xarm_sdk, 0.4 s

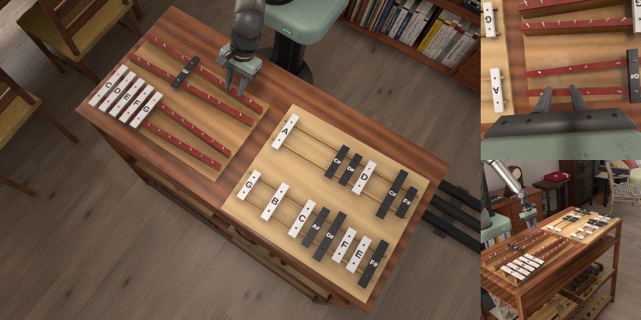R 457 132 955, 34 1 -94, 3 -100 0, 35. Base. Camera 900 503 1942, -26 -21 -94, -59 81 -2
arm.set_servo_cartesian([457.2, 131.6, 954.8, 179.9, -19.7, 1.9])
arm.set_gripper_position(270)
base.move(0.0, 0.0, 0.0)

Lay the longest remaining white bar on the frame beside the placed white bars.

arm.set_servo_cartesian([444.5, 231.7, 954.7, 180.0, -19.7, 1.9])
